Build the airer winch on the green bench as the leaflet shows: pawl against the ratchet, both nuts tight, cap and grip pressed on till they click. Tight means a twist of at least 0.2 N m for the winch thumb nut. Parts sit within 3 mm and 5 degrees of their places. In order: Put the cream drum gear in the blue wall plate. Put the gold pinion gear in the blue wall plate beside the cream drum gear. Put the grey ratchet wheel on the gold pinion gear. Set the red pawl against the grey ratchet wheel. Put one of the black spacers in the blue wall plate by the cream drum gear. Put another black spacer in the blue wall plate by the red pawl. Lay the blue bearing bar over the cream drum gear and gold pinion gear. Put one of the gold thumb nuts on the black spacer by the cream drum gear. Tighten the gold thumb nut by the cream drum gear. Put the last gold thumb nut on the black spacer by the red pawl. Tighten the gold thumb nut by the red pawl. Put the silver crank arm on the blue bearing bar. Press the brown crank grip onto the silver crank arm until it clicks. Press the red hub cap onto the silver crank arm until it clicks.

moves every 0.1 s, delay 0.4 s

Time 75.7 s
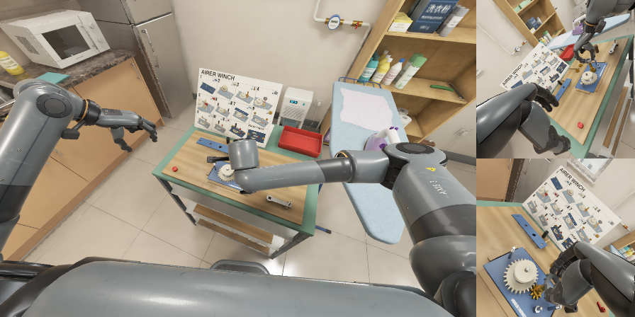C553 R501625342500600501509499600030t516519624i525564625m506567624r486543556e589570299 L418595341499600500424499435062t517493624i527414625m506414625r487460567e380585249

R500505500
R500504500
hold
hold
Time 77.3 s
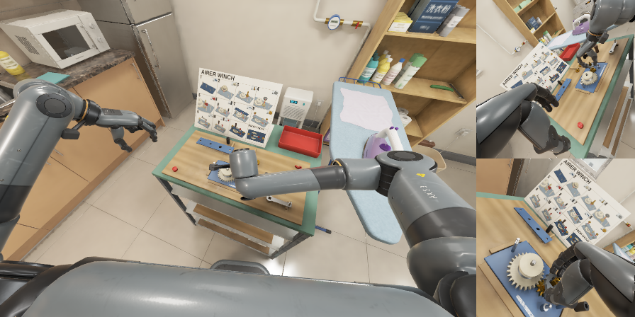C553 R501635342499600501510499599030t516519624i525564625m506567624r486543556e587575298 L418595341499600500424499435062t517493624i527414625m506414625r487460567e380585249

hold
R500500500
R500503500e498497502
R500507500e498499501
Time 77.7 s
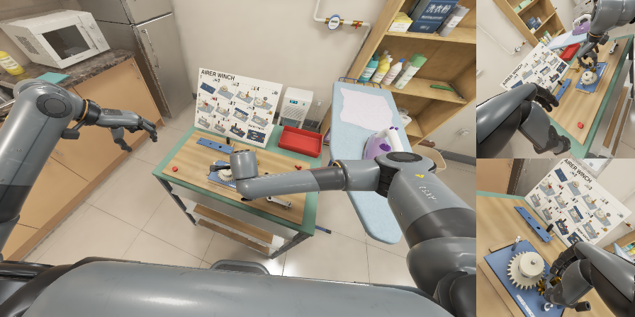C553 R501636342499600501510499599030t516519624i525564625m506567624r486543556e587575298 L418595341499600500424499435062t517493624i527414625m506414625r487460567e380585249

R500507500
R500506500
R500505500
R500504500
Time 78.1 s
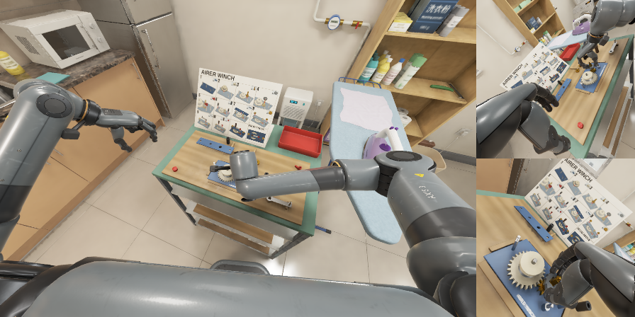C552 R501637342500600501510499599029t517520624i525564625m506567624r486543556e587575298 L418595341499600500424499435062t517493624i527414625m506414625r487460567e380585249

hold
hold
hold
R500502500
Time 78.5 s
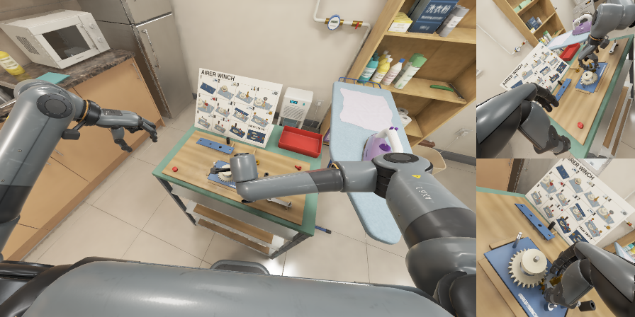C553 R501640342499600501510499599029t517520624i525564625m506567624r486543556e587576298 L418595341499600500424499435062t517493624i527414625m506414625r487460567e380585249

R500503500
R500503499
R500503499
hold
hold
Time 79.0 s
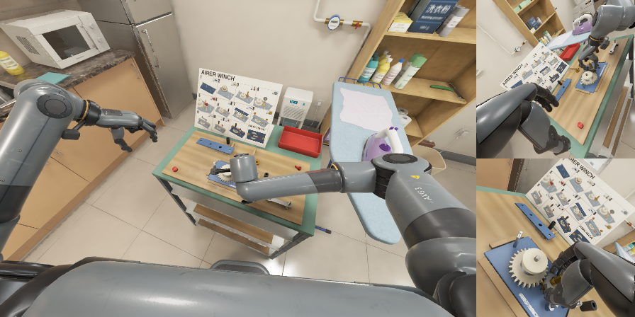C552 R501641342499600501510499599029t517520624i525564625m506567624r486543556e587576298 L418595341499600500424499435062t517493624i527414625m506414625r487460567e380585249

Rt501510499i500495499m500495498
Rt500503500i500498500m500498500
Rt500499500i500501500m500501500
Rt500499500i500501500
Rt500498500i500502500m500502500
Rt500498500i500502500m500502500
Rt500495500i501507500m500506500r500499502
Ri501511500m500507500r500499505
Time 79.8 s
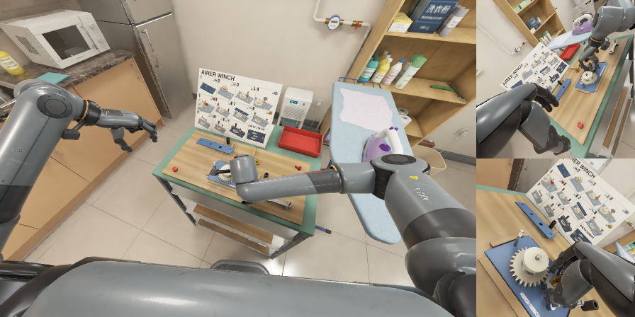C552 R501641342499600501510499599031t516519624i525565625m506568625r486543556e587577297 L418595341499600500424499435062t517493624i527414625m506414625r487460567e380585249

Rt500499500i501509499r500499506
Rt500502500r500499505
Rr500499505
R500499500r500499504
R500498500r500499503
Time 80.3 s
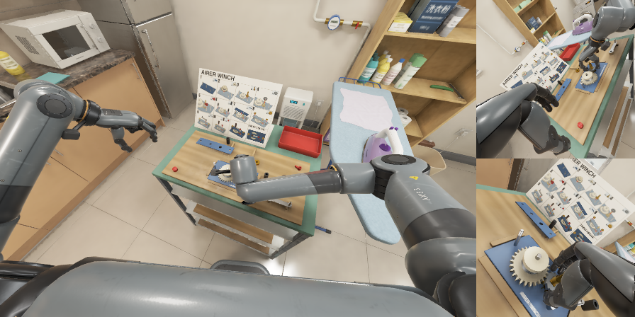C553 R501642342499600501510499599043t516514624i526573625m506574625r487542558e587577297 L418595341499600500424499435062t517493624i527414625m506414625r487460567e380585249

R500492500
R500486500r500500501
R500479500
R500475500
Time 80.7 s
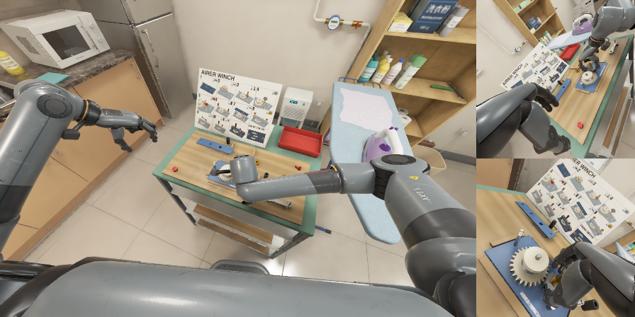C553 R501642342499600501510499599045t517516624i526577624m506577625r487541565e587577297 L418595341499600500424499435062t517493624i527414625m506414625r487460567e380585249

R501475500e502487504
R501479500
R500487500
hold
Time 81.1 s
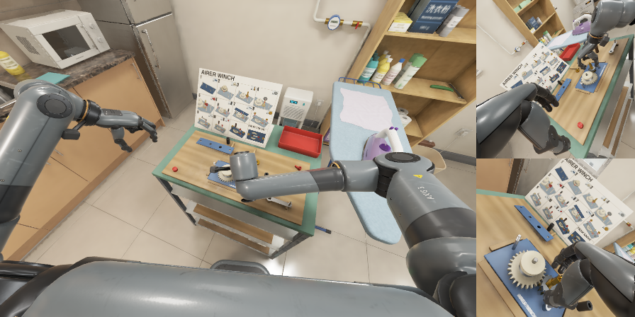C553 R501637342499600501510499599045t517516624i526577624m506577625r487540566e587575298 L418595341499600500424499435062t517493624i527414625m506414625r487460567e380585249

hold
hold
R511497502500490500500t500506500i500496500m500495500
R523495503500478500500
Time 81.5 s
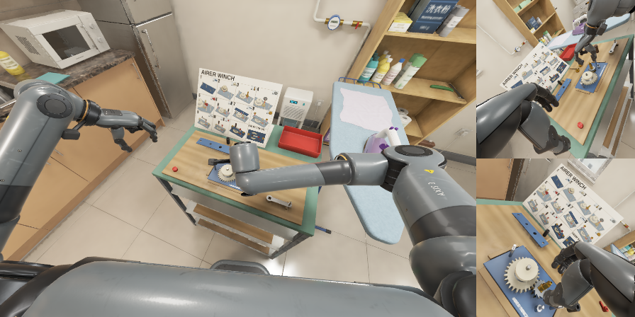C552 R501627342499600501510499599045t517516624i526577624m506577625r487540567e588571299 L418595341499600500424499435062t517493624i527414625m506414625r487460567e380585249

R535495505500467500500i500496500m500495500
R543497506500461500500t500505500i500496500m500496500e551465464
R545499505499459501500t500503500i500496500m500497500e542462464
R544500505499459501500t500500499i500499501m500499500e530455471
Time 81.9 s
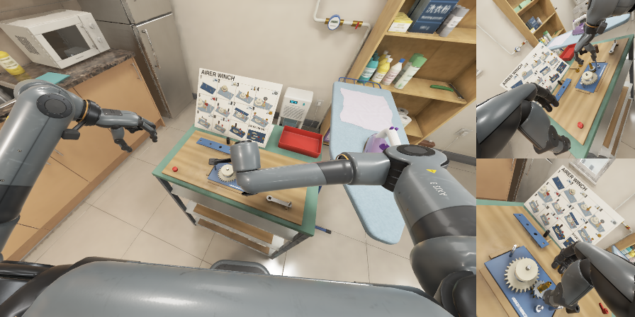C553 R501627342499600501508499600045t517516624i526577624m506577625r487540567e591570298 L418595341499600500424499435062t517493624i527414625m506414625r487460567e380585249

R538500506500464501500t501504499i500499500m500497499r500500499e517456480
R531498506500472501500t500501500i500499500m500499500r500500501
R528499505500476500500t500502500m500499500r500499500
R527500505500478500500t500506499i500496499m500497499r500500498
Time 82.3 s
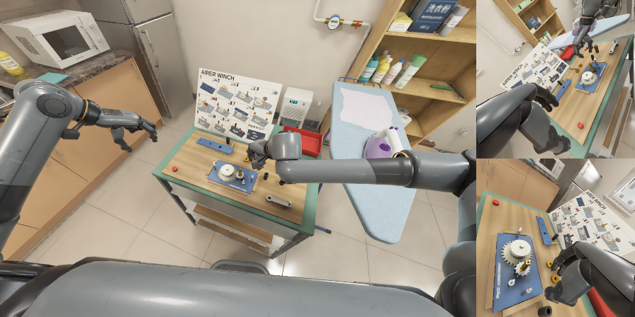C552 R519625345500600500453500588031t517524624i526571624m506570625r487540567e610556285 L418595341499600500424499435062t517493624i527414625m506414625r487460567e379585249

R526500505500477500500t500499500i500499500m500501500r500500499e500497499
R527500505500475500500r500500501e504514496
R529500504499472500500m500502501e504527498
R531500504499470500500r500500501e502529501
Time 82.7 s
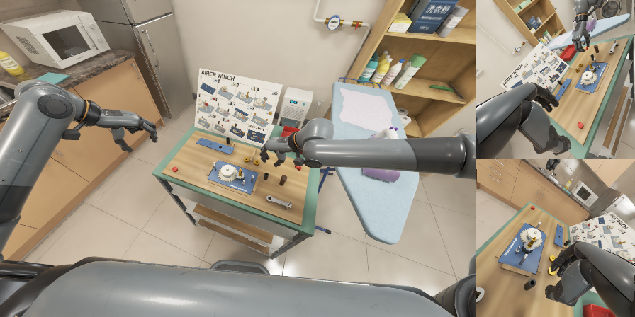C552 R533626347500600500418500558028t517525623i526570625m506569624r487540567e615541279 L418596341499600500424499435062t517493624i527414625m506414625r487460567e380585249

R538503505499464500500e495527508
R545507506500456499500e487524518
R544515507500454499500e479522527
R536525505499456499500e474522529
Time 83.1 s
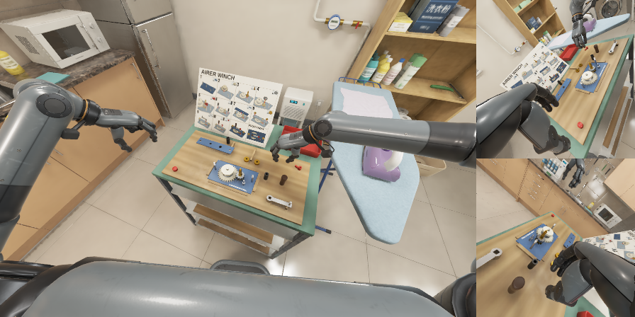C552 R544625349500600501405499530027t517525623i526569624m506569624r487540566e616544278 L418595341499600500424499435062t517493624i527414625m506414625r487460567e380585249

R524529503499462499500e473520527
R512527501499470499500
R504518500499482498500
hold
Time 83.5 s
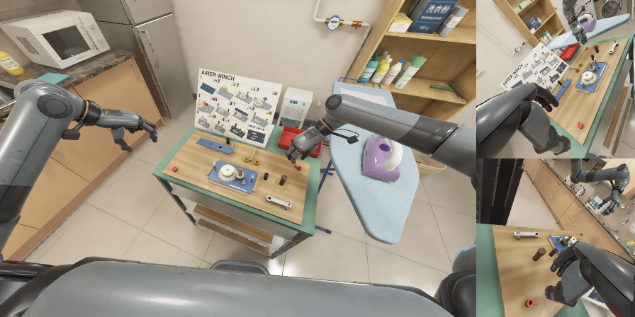C552 R562628351499600502406500466028t517524623i526569624m506569625r487540567e611555284 L418595341499600500424499435062t517493624i527414625m506414625r487460567e380585249

R501501499500499499500
R501500499
R501501499
R500506499500500499500
